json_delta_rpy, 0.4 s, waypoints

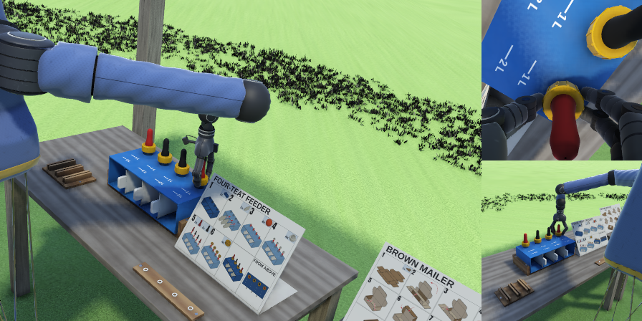R 758 -314 184, 0 0 -100, 94 33 0, 48, tips 0 -35 176, 15 37 178, -15 34 178. Base. Camera -664 -1280 1093, 79 45 -43, 55 -83 14

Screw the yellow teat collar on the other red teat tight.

{"arm": {"position": {"x": -0.3, "y": 1.3, "z": 1.2}, "rotation": {"roll": 0.2, "pitch": 0.3, "yaw": -17.2}, "grip": 0.23, "index": {"index_x": 0.0, "index_y": 0.1, "index_z": 0.0}, "middle": {"middle_x": 0.0, "middle_y": 0.1, "middle_z": 0.0}}, "base": {"forward": 0.0, "left": -0.1, "turn_left": 0.0}}
